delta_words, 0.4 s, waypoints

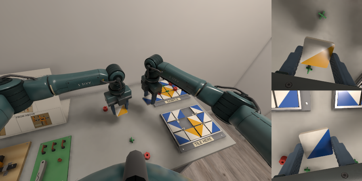R 74 450 433, -1 100 1, 49 1 -87, 55. L -76 457 363, 1 100 0, 88 -1 48, 55. Base. Head 0 42. Camera 571, 0 67 74, 100 0 0

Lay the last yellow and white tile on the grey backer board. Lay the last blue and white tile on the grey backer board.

R right 2 near 1 tipaway 0 close 10 L right 1 up 1 tipaway 0 close 10 B506460459 E500500
